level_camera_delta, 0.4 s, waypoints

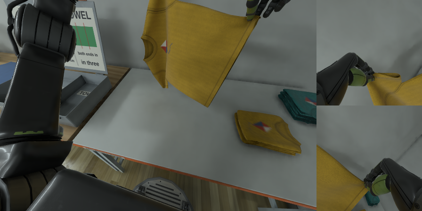R 236 34 346, 39 82 41, 57 -57 60, 0, tips 16 38 123, 21 47 125, 6 47 126, -12 47 122, -27 49 110. L 19 -55 550, 39 82 41, -56 57 -60, 0, tips 15 -39 126, 22 -52 126, 6 -49 127, -12 -47 122, -27 -49 110. Base. Camera 460, 0 73 68, 100 0 0

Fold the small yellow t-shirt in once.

R525500537504491496500t504528486i498482491m499491494r500501500l500500500 L509500520504491496500t505461480i497521490m499511493r500499500l500500500 B500500500
